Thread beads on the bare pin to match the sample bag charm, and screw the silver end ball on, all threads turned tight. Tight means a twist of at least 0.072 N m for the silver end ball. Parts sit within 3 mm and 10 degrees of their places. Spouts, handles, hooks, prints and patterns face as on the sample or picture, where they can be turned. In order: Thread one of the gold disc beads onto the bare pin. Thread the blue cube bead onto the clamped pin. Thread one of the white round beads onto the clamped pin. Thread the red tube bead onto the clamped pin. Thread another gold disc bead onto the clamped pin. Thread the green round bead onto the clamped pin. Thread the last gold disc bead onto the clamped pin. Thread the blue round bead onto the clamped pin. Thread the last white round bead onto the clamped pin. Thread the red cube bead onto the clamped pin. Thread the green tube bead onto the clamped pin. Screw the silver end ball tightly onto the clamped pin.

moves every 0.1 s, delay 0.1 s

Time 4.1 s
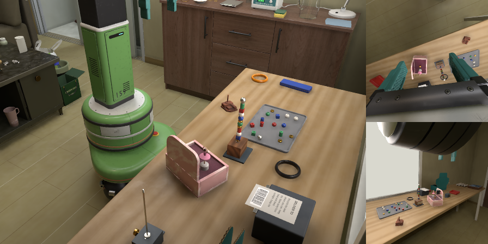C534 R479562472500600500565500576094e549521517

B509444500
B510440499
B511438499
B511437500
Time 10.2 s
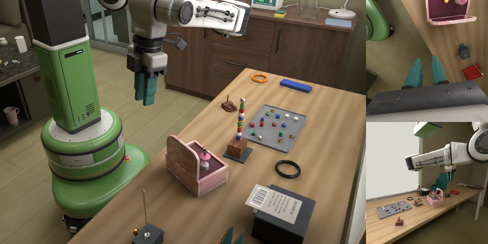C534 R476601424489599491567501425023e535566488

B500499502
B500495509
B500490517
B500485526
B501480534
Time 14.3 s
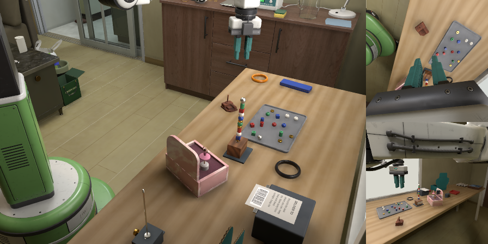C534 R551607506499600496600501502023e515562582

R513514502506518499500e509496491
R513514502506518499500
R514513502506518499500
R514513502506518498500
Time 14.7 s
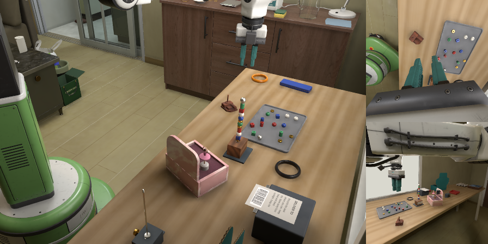C534 R556614507500600504597501476023e519561578

R514513502506518497500
R514513502506518497500
R515513502506517497500
R515513501505518497500
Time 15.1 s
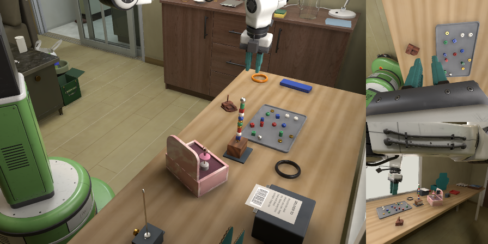C534 R563619508506599512587500452023e522560575

R515513501505518496500
R514513501505518496500
R515513501505518496500e503496497
R515513501504518496500e502499497
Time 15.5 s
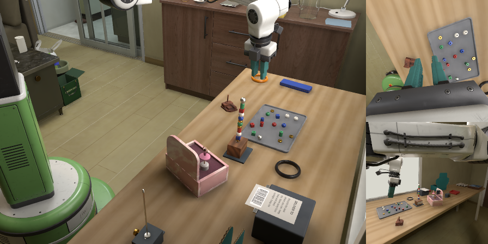C534 R569625509515597517572501430023e523560572

R515514501504517495500e500507499
R514514500503517495500e499508500
R514514500503518494500e498506502
R515513500503518494500
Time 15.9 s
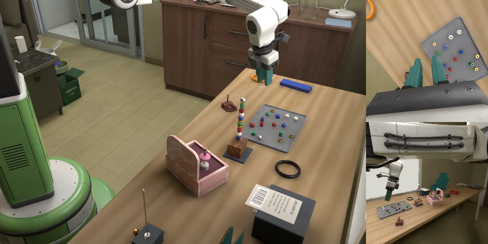C534 R575631509527595516551500414023e523562572

R514514500503518494500
R515513500502518494500
R514513499502518494500
R514514499501518494500
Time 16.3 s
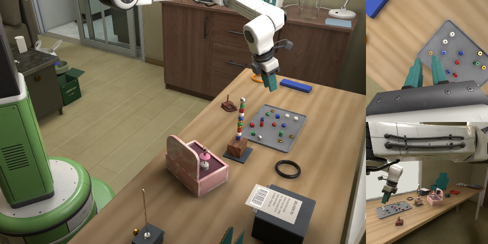C534 R582638508539591510524500403023e522564574

R513514498501518494500
R512515499501517494500
R510517499500514495500
R508519500500510496500
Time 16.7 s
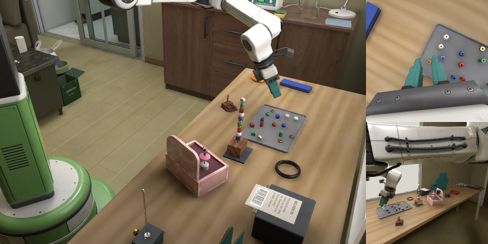C534 R587644508547588502503500400023e520568576

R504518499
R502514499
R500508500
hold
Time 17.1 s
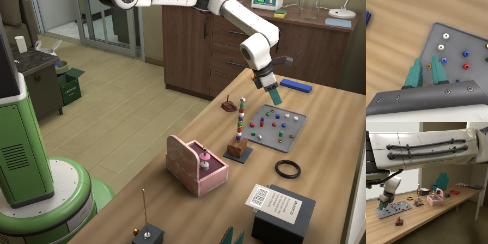C534 R588650508549587500499500400023e519571575

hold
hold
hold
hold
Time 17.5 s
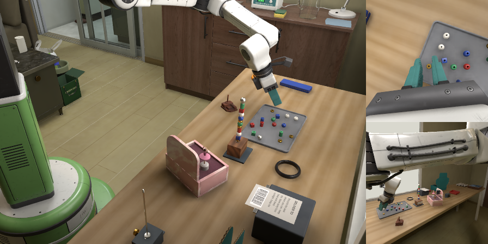C534 R588650508549587500499500400023e519572575

R500499500
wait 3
R500503500
R500508500
R500515500500501500500
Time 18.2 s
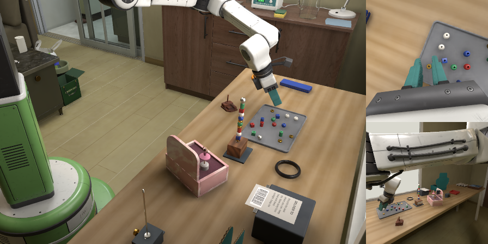C534 R588651508549587500499500400023e519572575

R500518500
R500517500
R500511500
R500505500
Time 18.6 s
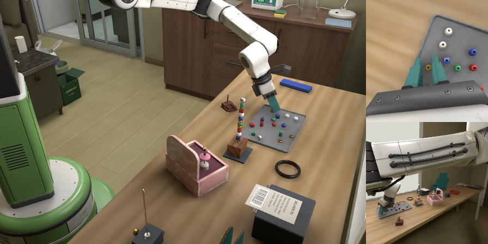C534 R588658508549587500499500400023e519576574

hold
hold
R499500500500500500486
hold
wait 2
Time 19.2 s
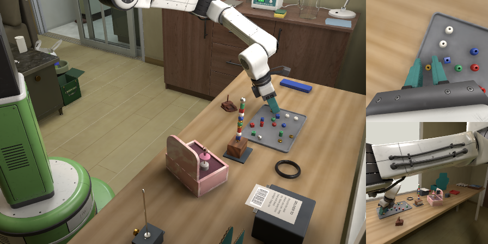C534 R588658508549587500499500400022e519577574

hold
hold
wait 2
R500493499
R499485499
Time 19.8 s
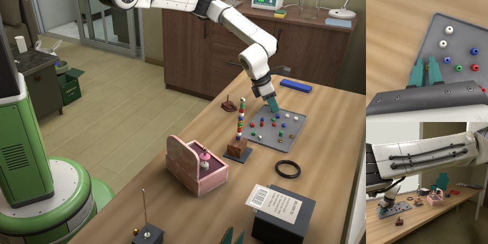C534 R588658508549587500499500400013e519576574

R497473496e503483502
R494464491e504476503
R488458482
R481457474
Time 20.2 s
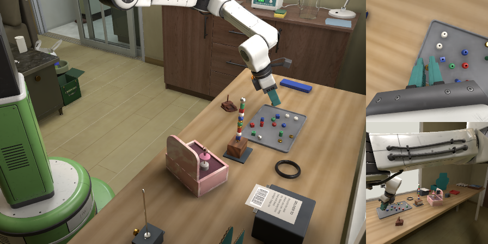C534 R586646505549587500499500400013e520568575

R477458467
R475461465
R473464463
R473465462
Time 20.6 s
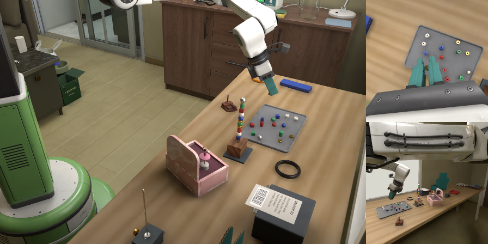C534 R576629492549587500499500400013e526560569

R472467461
R472468461e518481468
R471470460
R471471459
